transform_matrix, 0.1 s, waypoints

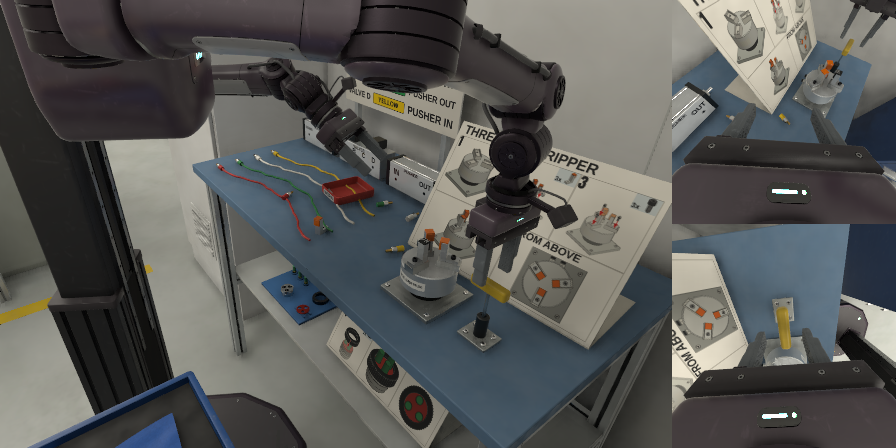R 572 -154 147, 0 1 -100, -87 -49 -1, 52. L 427 167 204, 67 -41 -61, -52 -85 0, 80. Base. Camera 270 -707 581, 8 85 -51, 100 -9 0
right matrix: 0.485 -0.874 0.002 0.572 -0.874 -0.485 0.008 -0.154 -0.006 -0.006 -1.000 0.147; gripper: 0.052
left matrix: 0.520 -0.525 0.674 0.427 -0.322 -0.851 -0.415 0.167 0.791 -0.001 -0.611 0.204; gripper: 0.080
base: 0.000 0.000 0.000

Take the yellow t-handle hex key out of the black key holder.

right matrix: 0.465 -0.885 0.002 0.573 -0.885 -0.465 0.003 -0.153 -0.001 -0.003 -1.000 0.107; gripper: 0.033
left matrix: 0.518 -0.526 0.675 0.427 -0.322 -0.850 -0.416 0.167 0.792 -0.002 -0.610 0.204
base: 0.000 0.000 -0.001
